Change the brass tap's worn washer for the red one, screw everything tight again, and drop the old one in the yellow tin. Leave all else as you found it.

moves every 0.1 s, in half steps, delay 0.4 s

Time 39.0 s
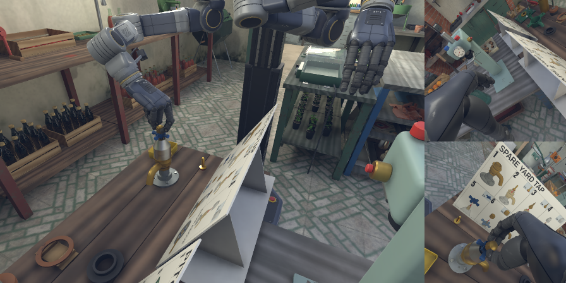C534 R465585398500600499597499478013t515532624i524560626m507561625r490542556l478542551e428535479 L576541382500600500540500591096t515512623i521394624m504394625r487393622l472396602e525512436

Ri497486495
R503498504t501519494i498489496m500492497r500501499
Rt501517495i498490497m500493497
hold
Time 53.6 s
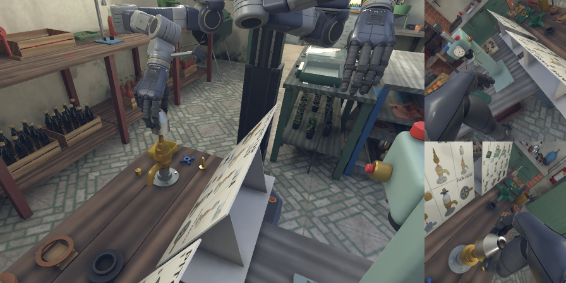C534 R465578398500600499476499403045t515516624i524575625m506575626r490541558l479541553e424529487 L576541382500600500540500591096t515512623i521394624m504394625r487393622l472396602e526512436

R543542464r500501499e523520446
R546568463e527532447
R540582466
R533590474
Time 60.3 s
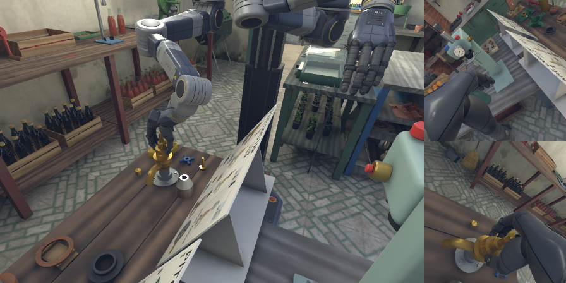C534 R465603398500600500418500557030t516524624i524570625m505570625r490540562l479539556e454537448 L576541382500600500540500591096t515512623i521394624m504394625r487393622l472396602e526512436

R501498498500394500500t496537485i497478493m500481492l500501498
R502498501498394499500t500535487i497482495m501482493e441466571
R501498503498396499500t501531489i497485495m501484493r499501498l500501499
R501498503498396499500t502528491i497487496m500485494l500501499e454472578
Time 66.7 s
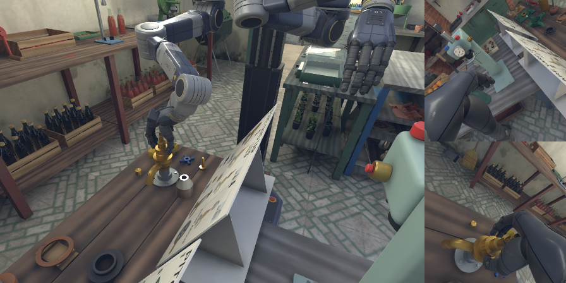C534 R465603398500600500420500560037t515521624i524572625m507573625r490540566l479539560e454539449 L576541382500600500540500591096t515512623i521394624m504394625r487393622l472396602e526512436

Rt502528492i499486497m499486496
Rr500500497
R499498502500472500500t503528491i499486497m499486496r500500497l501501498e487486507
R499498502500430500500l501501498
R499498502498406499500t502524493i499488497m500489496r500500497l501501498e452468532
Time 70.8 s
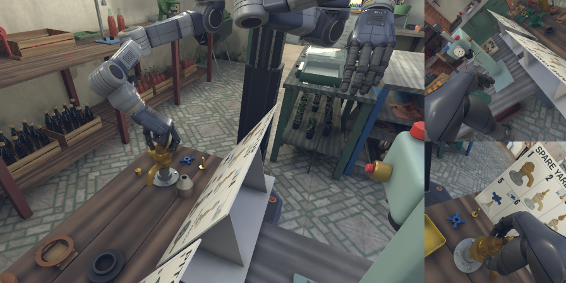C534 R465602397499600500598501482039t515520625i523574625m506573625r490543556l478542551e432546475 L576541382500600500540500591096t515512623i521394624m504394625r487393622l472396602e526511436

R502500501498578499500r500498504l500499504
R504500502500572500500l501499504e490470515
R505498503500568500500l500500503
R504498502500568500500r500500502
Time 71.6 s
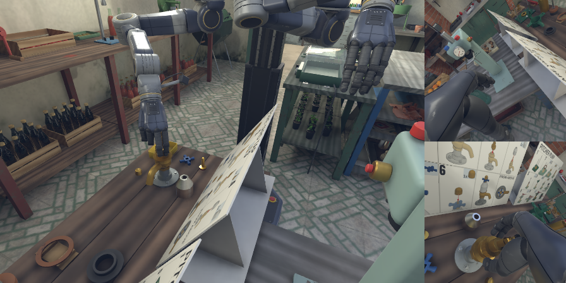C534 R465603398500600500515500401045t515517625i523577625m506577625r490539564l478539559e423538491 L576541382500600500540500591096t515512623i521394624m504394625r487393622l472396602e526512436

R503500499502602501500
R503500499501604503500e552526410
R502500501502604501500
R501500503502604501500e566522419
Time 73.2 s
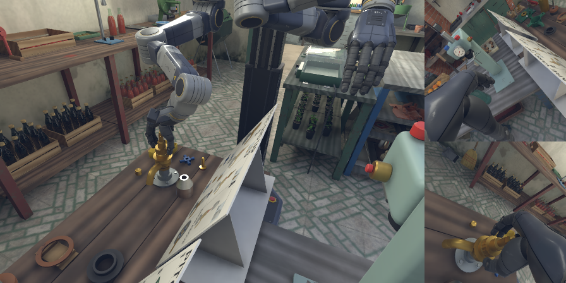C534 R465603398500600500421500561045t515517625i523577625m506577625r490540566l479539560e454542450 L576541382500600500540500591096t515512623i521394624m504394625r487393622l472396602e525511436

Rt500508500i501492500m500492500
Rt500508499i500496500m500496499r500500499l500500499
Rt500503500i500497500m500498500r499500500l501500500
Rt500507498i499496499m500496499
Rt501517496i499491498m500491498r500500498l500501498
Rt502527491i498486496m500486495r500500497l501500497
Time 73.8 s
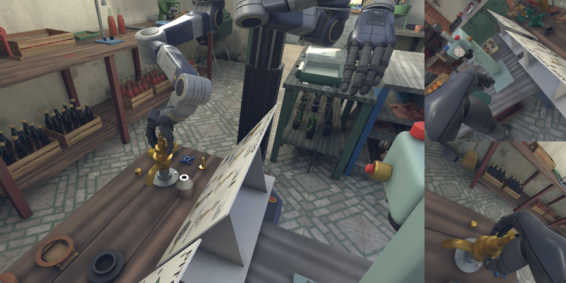C534 R465603398500600500420500561038t515520625i524573625m506573625r490540566l479539560e454543450 L576541382500600500540500591096t515512623i521394624m504394625r487393622l472396602e525511436

Rt503528491i498486496l501500497
R501496503500492500500i498486496m500486495r500500497l501501498e499492497
R499496502500456500500r500500497l500500498e478468509
R499496502498418499500l500500498
R499496502500400500500t502527491r500500497l500500498e448466536
R499496502500396500500e443460545
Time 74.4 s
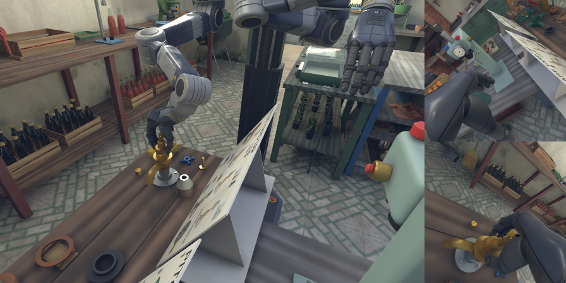C534 R465603397500600500420500560031t515524624i524570625m506570625r490540563l479539557e454543450 L576541382500600500540500591096t515512623i521394624m504394625r487393622l472396602e525511436

R499498502500396500500r500501497l500501498
R500496500500396500500
R500496500498396499500
R502496501498396499500r500501499l500501498e445480582
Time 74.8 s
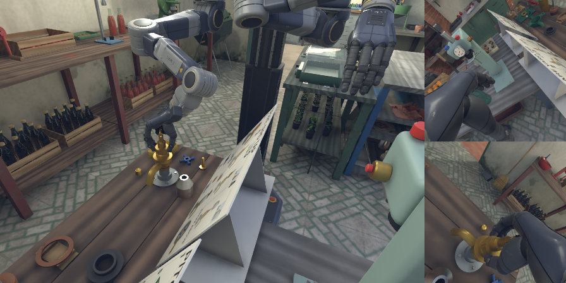C534 R465603398500600500401500513031t516524624i524570625m506570625r490540560l479540554e446536455 L576541382500600500540500591096t515512623i521394624m504394625r487393622l472396602e526511436

R502496501498398499500e455474580
R502496501498400499500
R502496501498414499500t501528491r500501499e476470555
R502496501499432497500
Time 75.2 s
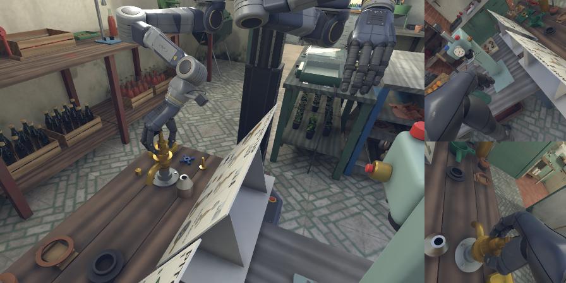C534 R465603398500600501422500438031t516524624i524570625m506570625r490541557l478540552e433530469 L576541382500600500540500591096t515512623i521394624m504394625r487393622l472396602e526512436

R502496501499440497500
R502496501498444499500
R502496501498448499500
R503494499498448499500e493546514 Le500502500
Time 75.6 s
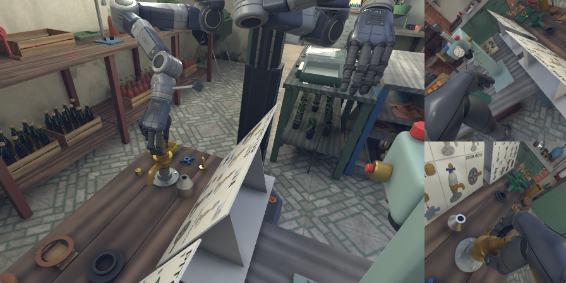C534 R465603398499600501490501401031t516524624i524570625m506570625r490542556l478541551e425523485 L576541382500600500540500591096t515512623i521394624m504394625r487393622l472396602e525511436

R503494499500448500500e494582517
R503494499500440500500e504606506
R503494499498426499500e517612493
R503494499498418499500
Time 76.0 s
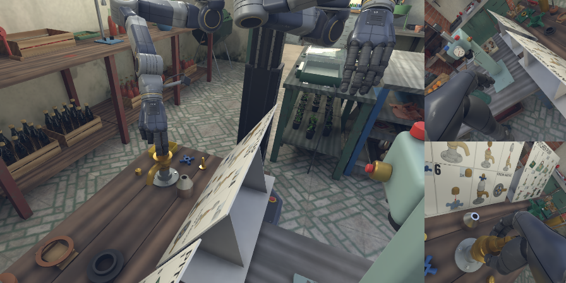C534 R465603398500600501526501404031t515524624i524570625m506570625r490542556l478541551e424522487 L576541382500600500540500591096t515512623i521394624m504394625r487393622l472396602e525511436

R503494499499408502500
R503494499499398502500
R502494501500396500500
R504494502500402500500e557478401
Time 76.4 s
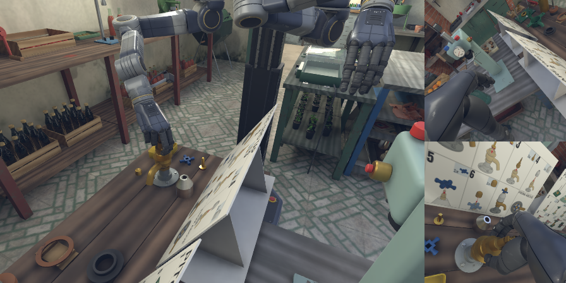C534 R465603398500600500567500426031t516524624i524570625m506570625r490542556l478541551e425542489 L575541382500600500540500591096t515512623i521394624m504394625r487393622l472396602e525511436

R504494502500438500500t500527491r500501500
hold
R504494502499496502500
hold
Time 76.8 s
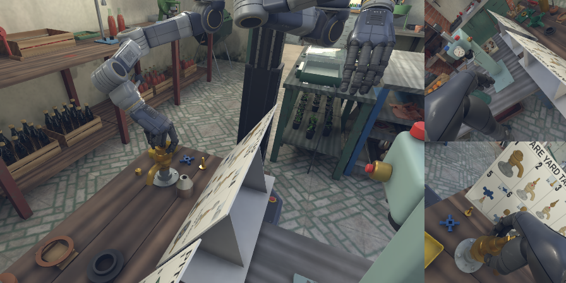C534 R465603398500600500600500499031t516524624i524570625m506570625r490542556l478541551e436545468 L576541382500600500540500591096t515512623i521394624m504394625r487393622l472396602e525511436

Rt500521495i499489498m500490497
R502494501502496501500t500507499i500496500m500496499
Rt500499500i500501500m500501500
R504496502500504500500t500498500i499502500m500502500
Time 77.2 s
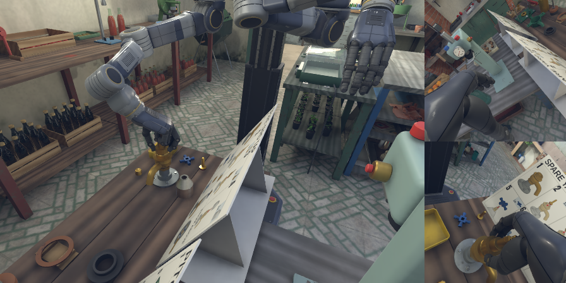C534 R465603398501600500599499517031t515524624i524570625m506570625r490543556l478541551e438544465 L576541382500600500540500591096t515512623i521394624m504394625r487393622l472396602e525511436

R502496501500518500500t500497499i499503499m500503499
R501498503499552502500t500497500i500504500m500504500e468508546
R500500504501584503500t500495500i500505500m500504500r500498503l500499503
R500500504500600500500t499497500i500502500r500497504e453514593
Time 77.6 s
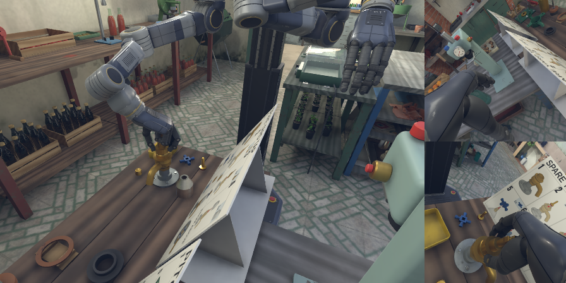C534 R465602398500600500598500519034t516522625i524571626m506571626r490543556l478541551e438544464 L576541382500600500540500591096t515512623i521394624m504394625r487393622l472396602e526511436

R501498503498602499500i500501500m500502500r500498507l501498506
R503498504498594499500l501499503e470490568
R504500502499584497500r500500504
R504500502500578500500l500500502
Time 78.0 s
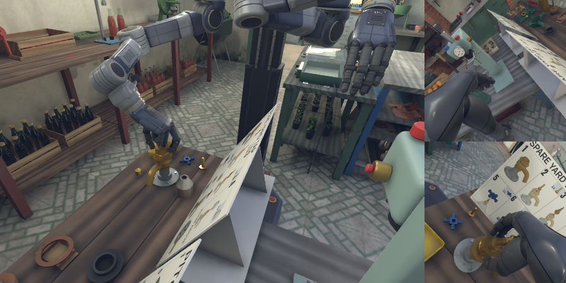C534 R465602397499600500598501482042t516518624i524576625m506575625r490543557l478541551e432546474 L576541382500600500540500591096t515512623i521394624m504394625r487393622l472396602e526511436

R504500502500572500500r500500502e490472515
R504498502500568500500r500500502
R504498502500568500500l500500502
R504500502500570500500
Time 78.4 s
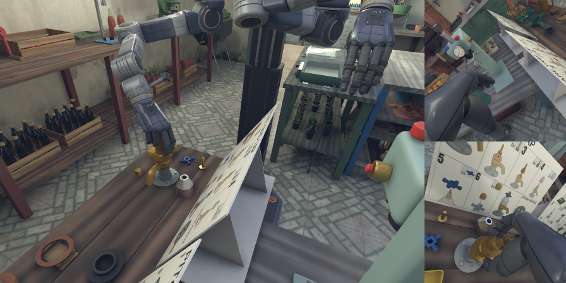C534 R464602398500600500557500418045t515517624i524577625m506577625r490540564l479539556e424542491 L576541382500600500540500591096t515512623i521394624m504394625r487393622l472396602e526511436

R502500501500574500500
R503498499500582500500
R501498498500592500500e530528437
R502500501502600501500
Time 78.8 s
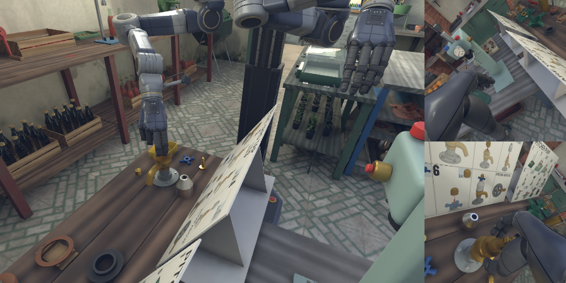C534 R465602398500600500514501401045t515517624i524577625m506577625r490540566l478539558e423538491 L576541382500600500540500591096t515512623i521394624m504394625r487393622l472396602e526512436

R502500501501604503500e552524412
R502500501501606503500
R502500501502606501500e567522417
R503502504503604499500
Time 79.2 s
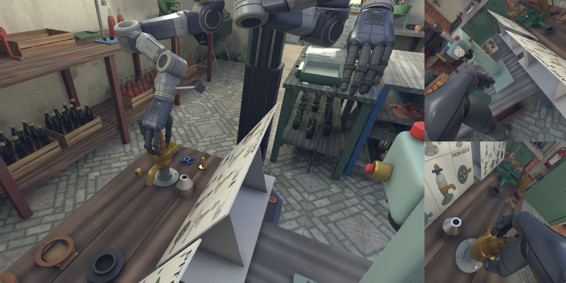C534 R465602398501600500454500411045t515517624i524577625m506577625r490540566l478539559e427544483 L576541382500600500540500591096t515512623i521394624m504394625r487393622l472396602e525511436

R502502505504602500500e563490429
R502502505504604500500e555454431
R501496503502604501500e554444438
R504496502500580500500e542458456
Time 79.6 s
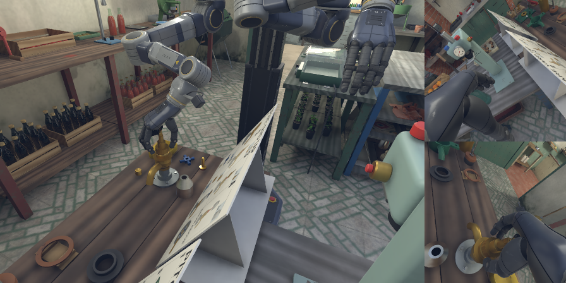C534 R465602397500600499402500479045t515517624i524577625m506577625r490540566l478539559e443551462 L576541382500600500540500591096t515512623i521394624m504394625r487393622l472396602e525511436

R502496501500538500500
hold
hold
hold
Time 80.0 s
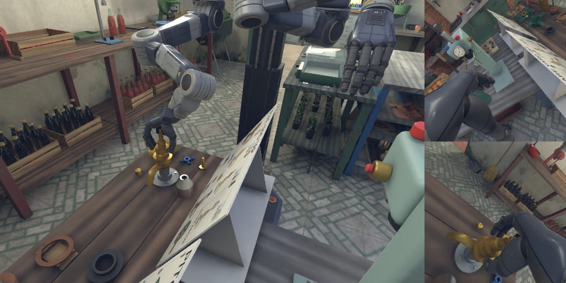C534 R465603398500600500411500546045t515517624i524577625m506577625r490540566l478539559e452543452 L576541382500600500540500591096t515512623i521394624m504394625r487393622l472396602e525511436

R501500503
Rt500504500i500496500m500496500
Rt500511500i500489500m500489500
Rt501507500i500497500m500497500r500500499l501500500
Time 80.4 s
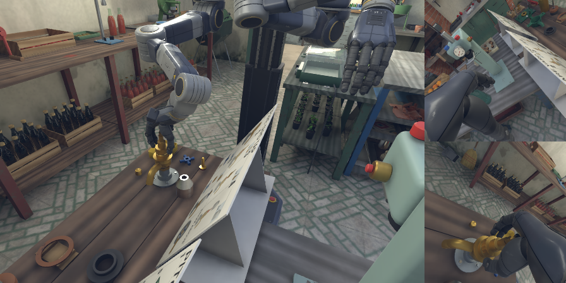C534 R465602398500600500421500561045t515517624i524577625m506577625r490540566l478539559e454541449 L576541382500600500540500591096t515512623i521394624m504394625r487393622l472396602e525511436

Rt500499500i500498500m500498500r499500500
Rt501507498i499496499m500496498r500500499
Rt501518496i499490498m500490497r500500497l500500498
Rt502529491i498486496m500486495
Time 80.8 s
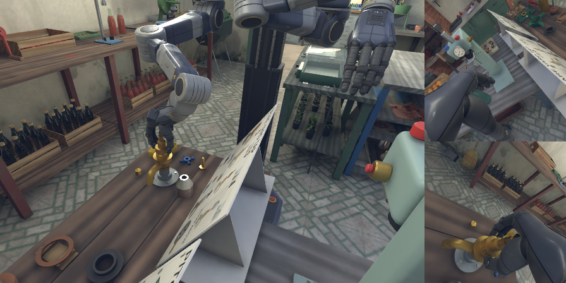C534 R465602398500600500420500560035t515521624i524571625m506571626r490540566l478539559e454541449 L576541382500600500540500591096t515512623i521394624m504394625r487393622l472396602e526511436

Rt502528492r500500497l501500497
R502498501499492502500i498486497m500486496r500500497e502488496
R502496501499456502500t501524493i499488497m499488496l501501498e479464510
R501498503498418499500t501521495i499489498m499489497r500500497l500500498
R499498502500400500500t501520495l500500498e447462538
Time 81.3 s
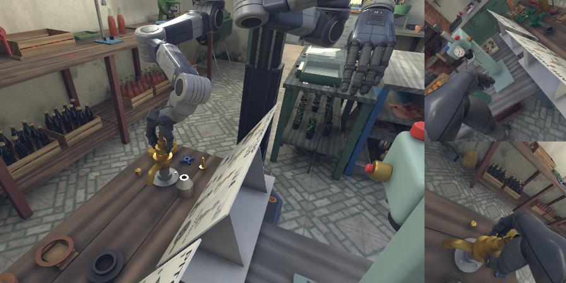C534 R465603398500600500420500560032t515523624i524570625m506570625r490540563l479539557e454541449 L576541382500600500540500591096t515512623i521394624m504394625r487393622l472396602e525511436

R499498502500396500500r500500497l500500498
R501498503500396500500t502524493i498488497m500488496l500501498
R501498503500396500500t502527492i498488497r500501498l500501498
R501498503500396500500t502528491i498487496m500487495
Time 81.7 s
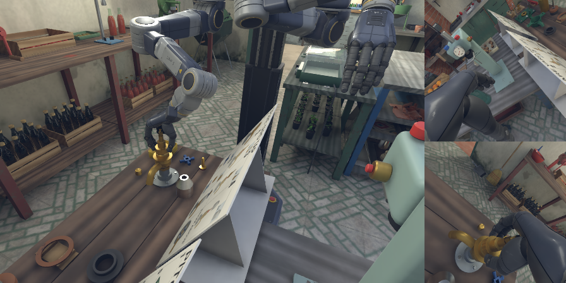C534 R465602397500600500401500512032t515523624i524570625m505570625r490540560l479540554e446533454 L576541382500600500540500591096t515512623i521394624m504394625r487393622l472396602e526511436

R501498503498398499500l500501499e446472580
R501496503499398497500r499501499l500501499
R502496501500400500500e466472570
R502498501498416499500
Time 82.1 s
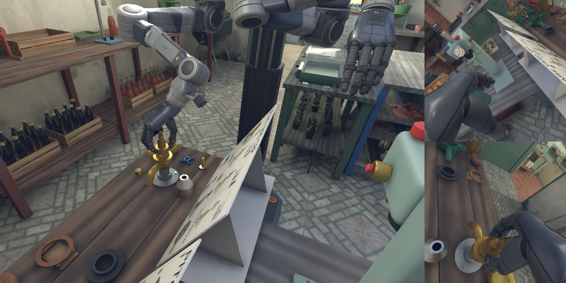C534 R465602398499600500422500437032t515523624i523570625m505570625r491541557l479541552e433528468 L576541382500600500540500591096t515512623i521394624m504394625r487393622l472396602e526511436

R502496501499434497500t501527491i499486496r500502499e488472532
R502496501501442498500
R502496501498444499500
R500496500498448499500t500524493i499487497m500487496
